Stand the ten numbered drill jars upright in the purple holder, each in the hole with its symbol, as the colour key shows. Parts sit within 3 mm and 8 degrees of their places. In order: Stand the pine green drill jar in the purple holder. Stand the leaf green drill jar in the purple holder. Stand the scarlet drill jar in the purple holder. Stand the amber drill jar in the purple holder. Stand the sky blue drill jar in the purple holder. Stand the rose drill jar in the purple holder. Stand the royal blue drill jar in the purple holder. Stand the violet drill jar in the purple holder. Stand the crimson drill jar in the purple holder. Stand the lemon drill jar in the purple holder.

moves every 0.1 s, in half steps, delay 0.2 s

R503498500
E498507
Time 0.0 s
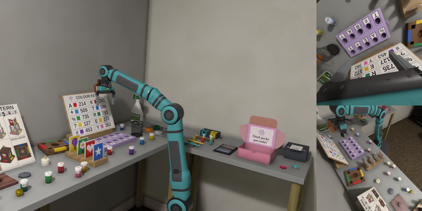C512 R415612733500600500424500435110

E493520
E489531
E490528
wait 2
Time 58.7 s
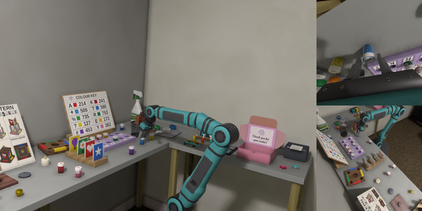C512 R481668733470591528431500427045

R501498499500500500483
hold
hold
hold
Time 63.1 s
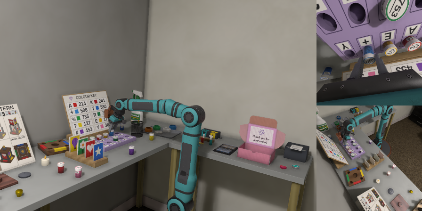C512 R424664752465591522445499417033

R502510499
R502510499
R502508499
R503506498
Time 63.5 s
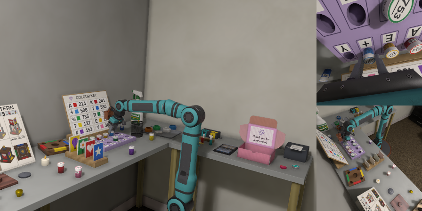C512 R424666752465591522445499417033

hold
hold
hold
R501500502500500500510
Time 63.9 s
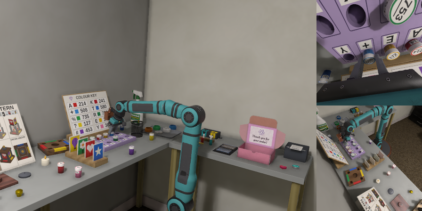C512 R424667752465591523445499417033

R503500501500500500508
hold
R502498499
hold
hold
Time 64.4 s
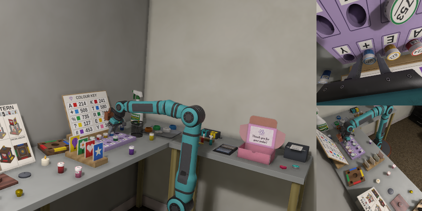C512 R424667752465591522445499417041

R502484499
R502470496
R501456487500498500500
R498450472500496500505
R495450441501490502500
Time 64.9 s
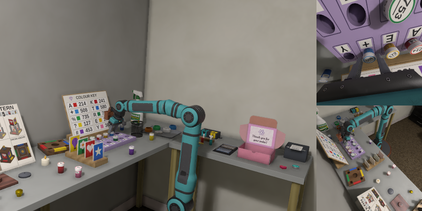C512 R424664752465591522445499417041

R491454410501484502500
R491460388501478502500
R489464379500476500500
R487470375500476500500
